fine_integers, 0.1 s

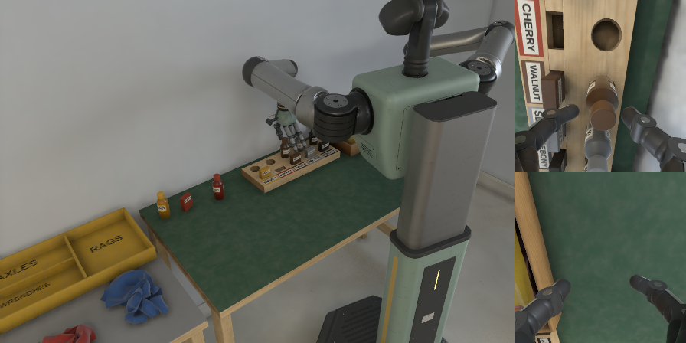R 446 -319 149, 0 0 -100, -97 -22 0, 61, tips 0 -40 145, 23 101 131, 0 39 147, -23 103 129. L 612 139 111, 1 1 -100, 97 22 1, 44, tips 0 32 145, 23 -98 133, 0 -30 146, -23 -100 131. Base. Camera -879 807 1083, 78 -28 -57, -37 -93 -6
44641,-31880,14877,-24566,19561,-5,6135,0,-4031,14486,2303,10112,13056,0,3874,14651,-2303,10253,12931,61213,13876,11100,19550,24576,140,4389,0,3168,14470,2303,-9810,13296,0,-2991,14620,-2303,-10024,13138,0,0,0

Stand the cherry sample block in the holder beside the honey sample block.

44645,-31898,14865,-24576,19571,-21,6182,0,-4033,14488,2303,10355,12819,0,3988,14654,-2303,10280,12930,61219,13882,11117,19548,24577,144,4469,0,3173,14468,2303,-10174,12985,0,-3013,14613,-2303,-10224,12938,4,2,3
